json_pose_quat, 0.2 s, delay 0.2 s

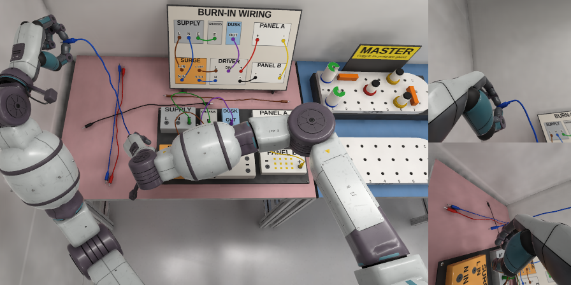R 679 215 158, 26 -42 -87, 85 52 0, 33, tips 21 31 153, 34 85 155, 9 85 155. L 855 352 536, 55 -52 -66, -78 -4 -63, 0, tips 24 -45 133, 27 -70 135, 9 -56 78. Base. Camera 216 198 1201, 38 -18 -91, -28 -96 7
{"right": {"position": [0.679, 0.215, 0.158], "rotation": [0.224, 0.472, 0.844, -0.123], "gripper": 0.033, "thumb": [0.021, 0.031, 0.153], "index": [0.034, 0.085, 0.155], "middle": [0.009, 0.085, 0.155]}, "left": {"position": [0.855, 0.352, 0.536], "rotation": [0.047, -0.590, 0.693, -0.412], "gripper": 0.000, "thumb": [0.024, -0.045, 0.133], "index": [0.027, -0.070, 0.135], "middle": [0.009, -0.056, 0.078]}, "base": [0.000, 0.000, 0.000]}

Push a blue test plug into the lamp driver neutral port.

{"right": {"position": [0.679, 0.214, 0.158]}, "left": {"position": [0.855, 0.352, 0.560], "thumb": [0.026, -0.055, 0.129], "index": [0.029, -0.059, 0.128]}}
